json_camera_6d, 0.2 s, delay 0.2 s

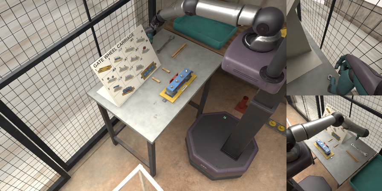R 14 -357 1544, 1 75 66, -98 -11 14, 15, tips 17 26 106, 18 68 107, 7 44 74, -10 40 66, -22 39 60. Base. Camera 1883, -6 -58 -81
{"arm": {"position": [0.014, -0.357, 1.544], "rotation": [-0.179, 0.649, -0.739, -0.984, -0.108, 0.144], "gripper": 0.015, "thumb": [0.017, 0.026, 0.106], "index": [0.018, 0.068, 0.107], "middle": [0.007, 0.044, 0.074], "ring": [-0.010, 0.040, 0.066], "little": [-0.022, 0.039, 0.060]}, "base": [0.000, 0.000, 0.000]}

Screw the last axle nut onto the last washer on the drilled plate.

{"arm": {"position": [0.014, -0.353, 1.548], "rotation": [-0.180, 0.649, -0.739, -0.984, -0.108, 0.144], "gripper": 0.015, "thumb": [0.017, 0.026, 0.106], "index": [0.018, 0.068, 0.107], "middle": [0.007, 0.044, 0.073], "ring": [-0.010, 0.040, 0.065], "little": [-0.021, 0.039, 0.060]}, "base": [0.000, 0.000, 0.000]}
